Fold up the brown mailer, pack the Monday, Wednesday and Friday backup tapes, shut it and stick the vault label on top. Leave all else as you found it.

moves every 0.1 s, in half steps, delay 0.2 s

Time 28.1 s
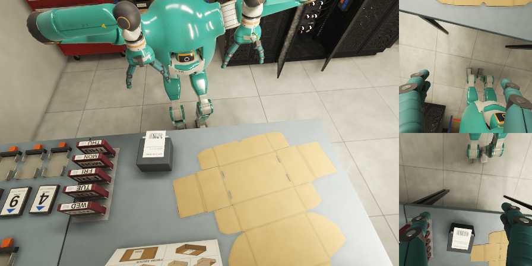C558 R448628388500600500597500523126t500425646i512574647m488574647e376584402 L537625411500600501403500476126t500575645i512426647m488426647e595583455

hold
R500496500 L500496500
R500484500e502506488 L500486500e502506488
R500470502e503502482 L500472502e503502482
R500460500498500500500e503490486 L500460502e503490484
R500452500e506480491 L500450502498500500500e498480487
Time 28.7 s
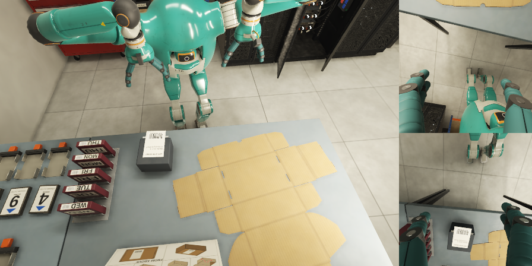C558 R448626388500600500597500523126t500425646i512574647m488574647e376584401 L537623412500600500403500476126t500575645i512426647m488426647e595583454

R500444502e508476491 L498442502e496476489
R500448502e507472495 L500450502e495472493
R500454500e504468499 L500456500e496468497
R500458500498500500500e502464502 L500458500e496464501
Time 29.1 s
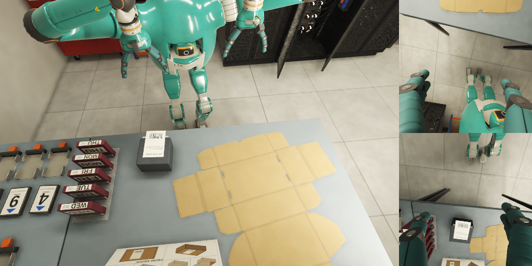C558 R448615389500600499597500523126t500425646i512574647m488574647e377581398 L537611412500600499403500476126t500575645i512426647m488426647e595580451

R500456502e501462506 L500456502498500500500e495462503
R500456502e503462507 L500456502e495462505
R500456502e503464507 L500456502e495462505
R502454502e504460509 L500454500e493460507
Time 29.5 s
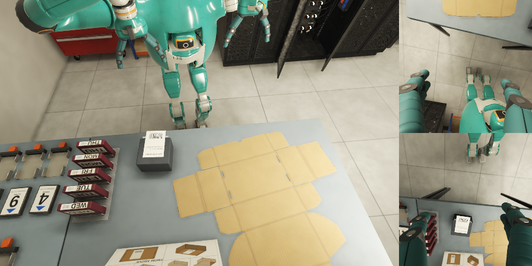C558 R447605389501600498597500523126t500425646i512574647m488574647e378573399 L537602412501600498403500476126t500575645i512426647m488426647e594572451

R500454502498500500500e504458513 L500454500e492458511
R500464500e504468513 L500464502e493464513
R500470500e504472513 L500470502e492470511
R500464500e505468515 L500464498e488468512
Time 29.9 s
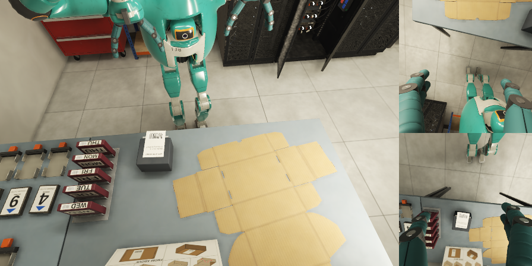C558 R447595389501600498597500523126t500425646i512574647m488574647e378564401 L537592412500600498403500476126t500575645i512426647m488426647e593563453

R500470498502500500500e507476516 L500470498e486474512
R501486496504500501500e511486516 L501486496502500500500e485482513
R501498492504500501500e510500510 L501500494504500501500e488496508
R501508494e508510500 L501510494e494508497
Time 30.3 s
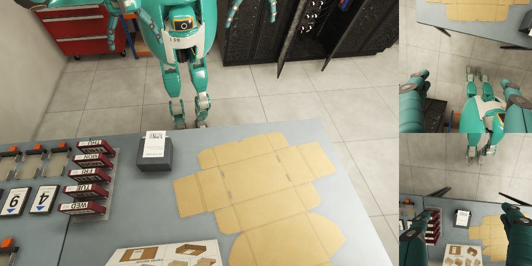C558 R447588389500600499597500523126t500425646i512574647m488574647e380558404 L537585412500600499403500476126t500575645i512426647m488426647e590557455

R501512496
hold
L500490502498500500500
hold
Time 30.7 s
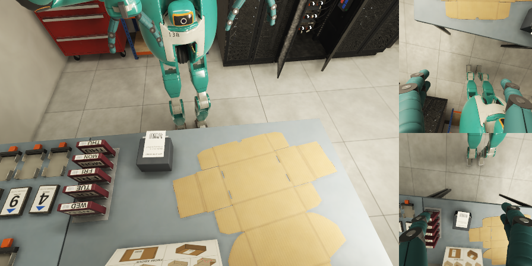C558 R448590388500600501597500523126t500425646i512574647m488574647e381560405 L537587411500600501403500476126t500575645i512426647m488426647e589558455

L500498502 E501510
E504534
E507563
E509581
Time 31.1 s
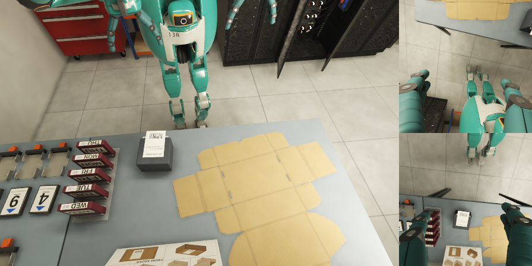C558 R448589388500600500597500523126t500425646i512574647m488574647e381559405 L537586411500600501403500476126t500575645i512426647m488426647e589557456

E509577
E506552
hold
hold
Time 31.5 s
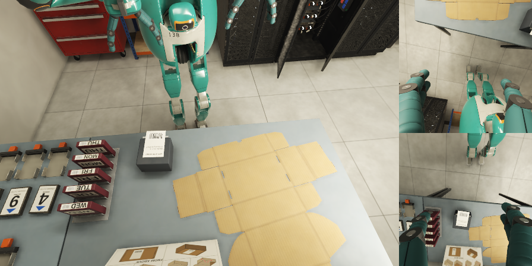C558 R448589388500600500597500523126t500425646i512574647m488574647e381559405 L537586411500600501403500476126t500575645i512426647m488426647e589557456

hold
hold
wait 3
B506502501
B516506501
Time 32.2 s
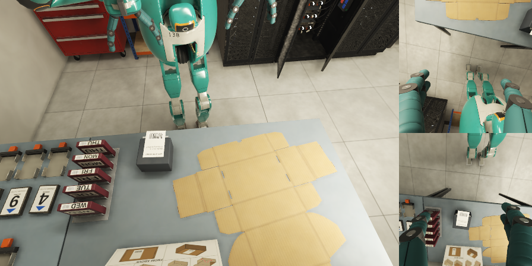C558 R448589388500600500597500523126t500425646i512574647m488574647e381559405 L537586411500600501403500476126t500575645i512426647m488426647e589557456

B527510502
B537514503
B546517504
B553520505
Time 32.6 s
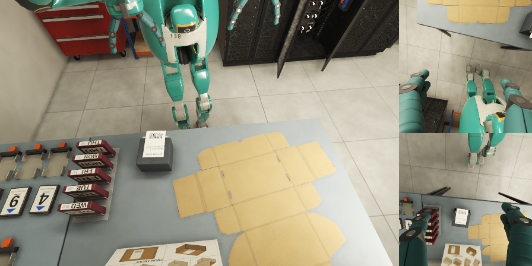C558 R451589384500600500597500523126t500425646i512574647m488574647e385559399 L541586407500600500403500476126t500575645i512426647m488426647e593557451

B558522505
B561523505
B561523506
B560523506
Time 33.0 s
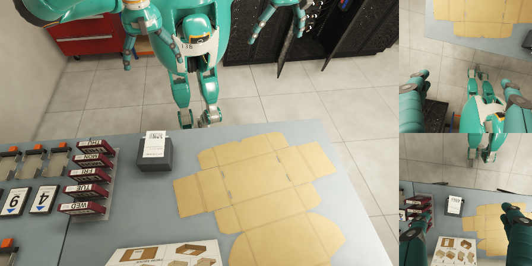C558 R466589363500600500597500525126t500425646i512574647m488574647e399559379 L555586388500600500403500474126t500575645i512426647m488426647e607557433

B557521505
B551519504
B543516504
B535513503
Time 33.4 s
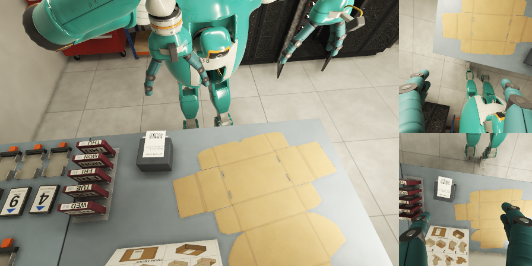C558 R485589340500600500597500526126t500425646i512574647m488574647e417559355 L573586366500600501404500473126t500575645i512426647m488426647e623557412

B525509502
B513505501
hold
hold
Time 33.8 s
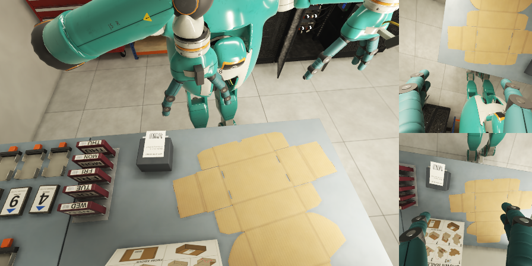C558 R496589326500600500596500527126t500425646i512574647m488574647e428559340 L584586353500600501404500472126t500575645i512426647m488426647e634557400

hold
hold
hold
hold
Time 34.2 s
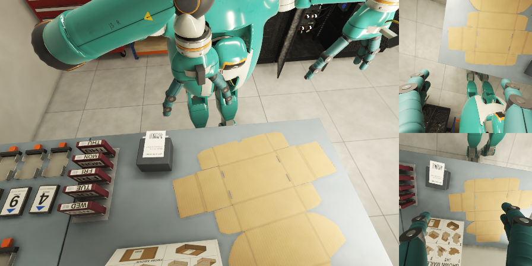C558 R496589326500600500596500527126t500425646i512574647m488574647e429559340 L584586353500600500404500472126t500575645i512426647m488426647e634557399

L499498502
R499498502
hold
hold
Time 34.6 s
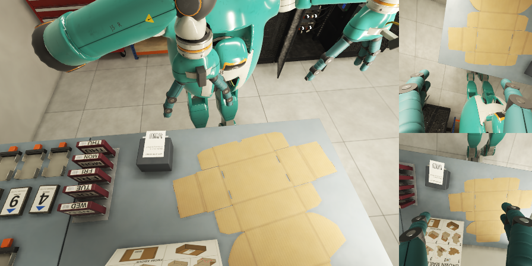C558 R496589326500600500596500527126t500425646i512574647m488574647e429559339 L585586353500600501404500472126t500575645i512426647m488426647e634557399

hold
hold
hold
hold
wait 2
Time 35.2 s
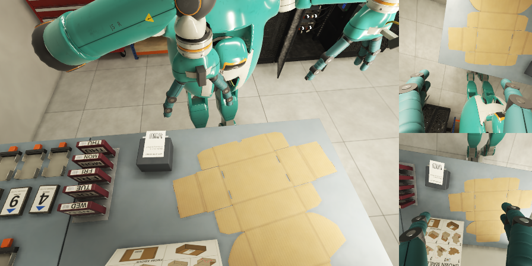C558 R496589326500600500596500527126t500425646i512574647m488574647e429559339 L585586353500600501404500472126t500575645i512426647m488426647e634557399

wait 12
Rt500507500i500493500m500493500 L492518485t500492500i500508500m500508500e495492496
R500498500t500512500i500488500m500488500e496490505 L482542468498500499500t500488500i500512500m500512500e488484492
Rt500511500i500489500m500489500 L471566448497500497500t500489500i500511500m500511500e478496475
Rt500509499i500490499m500490499 L465582434t500491500i500511500m500511500e469520454
Rt500507500i500489500m500489500 L459598426497500497500t500493500i500511500m500511500e462540442
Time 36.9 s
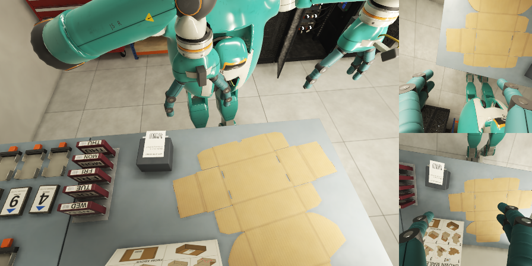C558 R496589326500600500596500527113t500434646i512564647m488564647e428558340 L582592348500600500404500472113t500566646i512436647m488436647e633556398

Rt500506500i500489500m500489500 L457602423t500494500i500511500m500511500
Rt500506500i500488500m500488500 L457598423495500496500t500494500i500509500m500509500
Rt500507500i500489498m500489498 L459598426495500496500t500494500i500504500m500504500
Rt500507500i500489493m500489493 L458594428494500498500t500493500i500503500m500503500
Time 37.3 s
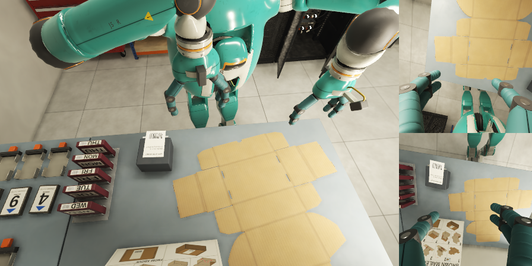C558 R496589325500600500596500527092t500443646i512552647m488552647e428558340 L573612332502600499404502472092t500557646i512448647m488448647e625562387

Rt500508500i500488487m500488487 L458594428494500498500t500497500i500506500m500506500
Rt500508498i500488486m500488486 L462590429t500501500i500501500m500501500
Rt500509494i500496493m500496493 L465584434497500497500t500499500
Rt500509491i500496496m500496496 L471568448497500497500t500488500i500508500m500508500
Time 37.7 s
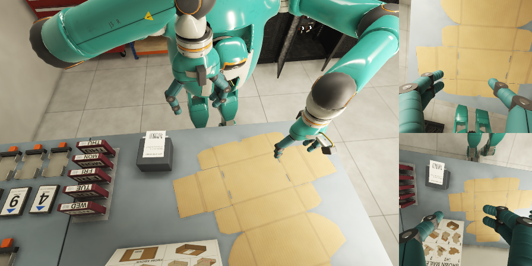C558 R496589326500600500596500527068t500451646i512536638m488536638e428558340 L565633316504600496404503472081t500551646i512453647m488453647e613573376

Rt500510488 L479546465496500499500t500497500i500499500m500499500
Rt500511492i500499499m500499499 L489522480
Rt500511499i500494497m500494497 L498508493t500504499
Rt500498501i500500499m500500499
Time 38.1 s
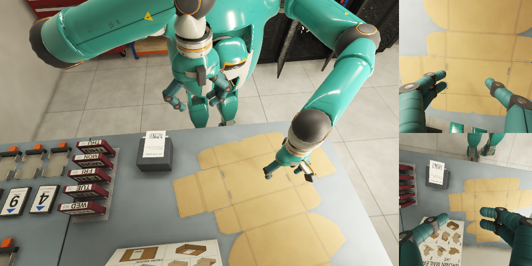C558 R496589326500600500596500527050t500464635i512531631m488531631e428558340 L559646306505600495404504471073t500546646i512456647m488456647e600581369

Rt500499496
Rt500500497i500499500m500499500
Rt500507497i500494498m500494498
Rt500500499i500501500m500501500
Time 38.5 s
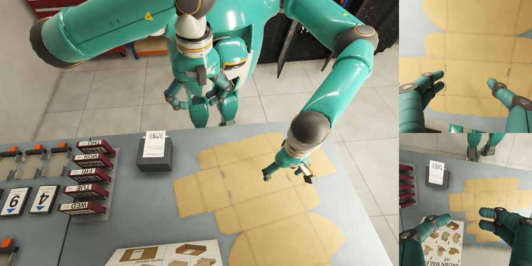C558 R496589326500600500596500527045t500468632i512530630m488530630e428558340 L559646306505600495404503471080t500549645i512452647m488452647e600582369

Rt500498498i500503501m500503501
hold
R501502498t500499499
R504506495498500499500
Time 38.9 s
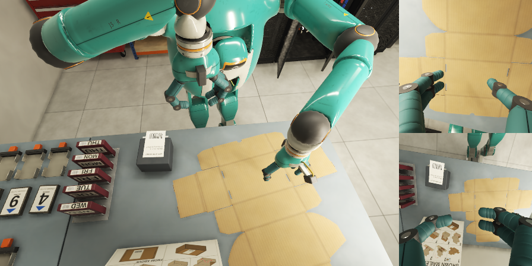C558 R496589326500600500596500527043t500469630i512529630m488529630e428558340 L559646306505600494404503471080t500549645i512452647m488452647e600582369

R508512492496500499500
R512518487492498500500
R516524482490498499500
R521530479488498499500e505504495
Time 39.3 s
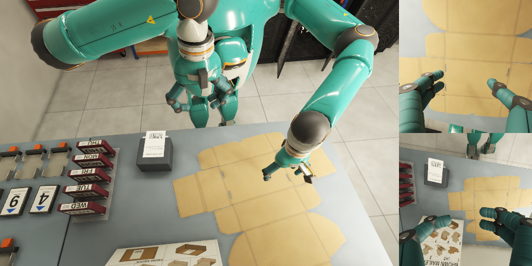C558 R497590324500600498596500527045t500468629i512530631m488530631e429558340 L559646306505600495404503471080t500549645i512452647m488452647e600582369

R524536474486496498500e505506495
R527540470482494497500e508510494
R532544467480492496500e510514493
R536550467478490496500e513518491
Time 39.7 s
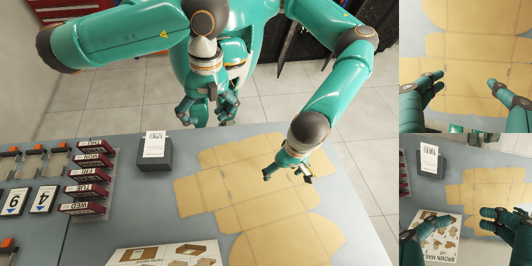C558 R502597319501599488595502530045t500468629i512530631m488530631e430560338 L559646306505600495404503471080t500549645i512452647m488452647e600582369

R539552465476488495500e513520491
R543552466474484495500e513520491
R548556470473480494500e515522490
R555556474471474492500e515524490
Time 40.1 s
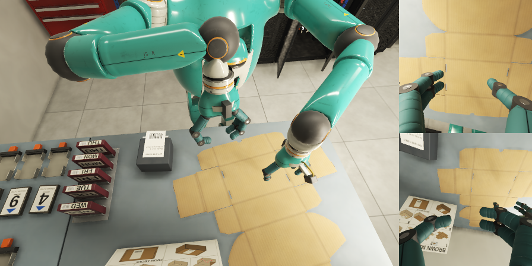C558 R510608311506596472593505537045t500468629i512530631m488530631e433563337 L559646306505600494404503471080t500549645i512452647m488452647e600582369

R559556481469470491500e515528490
R565556491469464491500e517530490
R570556503469460491500e519530491
R576554517470454489500e519532493
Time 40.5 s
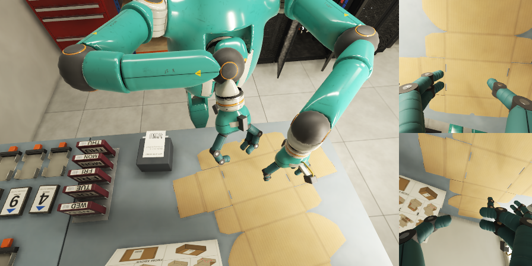C558 R522620306518587455584510553045t500468629i512530631m488530631e437569334 L559646306505600495404503471080t500549645i512452647m488452647e600582369

R579554535472448488500e519536493
R582554554475442487500e519536493
R580554577475438487500e520538495
R579546597478436483500e519540497
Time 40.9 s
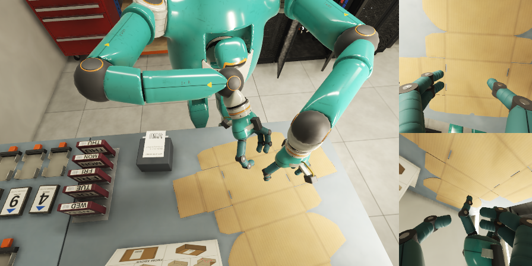C558 R540632310542574448562519576045t500468629i512530631m488530631e442575333 L559646306505600495404503471080t500549645i512452647m488452647e600582369

R574538614484436477500e517542499
R568524621494440469500e511546499
R565496614508450457500e503550503
R561468594527464447500e494552507
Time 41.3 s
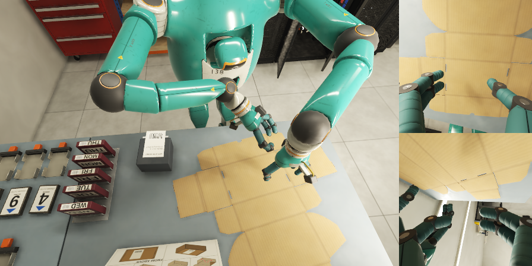C558 R557641333573560466524525594045t500468629i512530631m488530631e446584332 L559646306505600495404503471080t500549645i512452647m488452647e600582369

R547448563542476447500e485552510
R532440534548482453500e478550512
R518444516550484464500e475548514
R506454508549484472500e475546516
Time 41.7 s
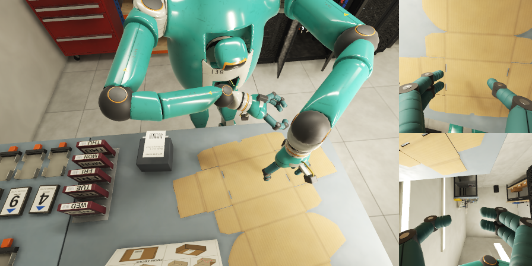C558 R569633352595532496505499600045t500468629i512530631m488530631e446594333 L559646306505600494404503471080t500549645i512452647m488452647e600582369

R496466507547482480500e475544516
R487478511542478491500
R482492520535474500500
R480502534527470508500e492518508
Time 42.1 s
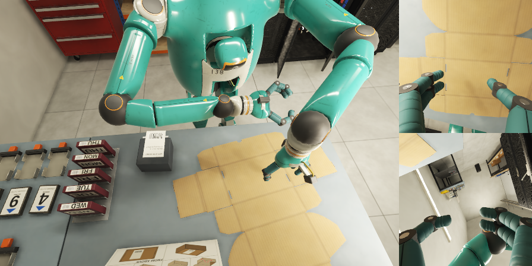C558 R570624355598513516489464593045t500468629i512530631m488530631e441603336 L559646306505600495404503471080t500549645i512452647m488452647e600582369

R480514557513462520500e507498498
R475530582497452534500e525466484
R468544591480450542500e540438476
R458554575469454545500e544426475
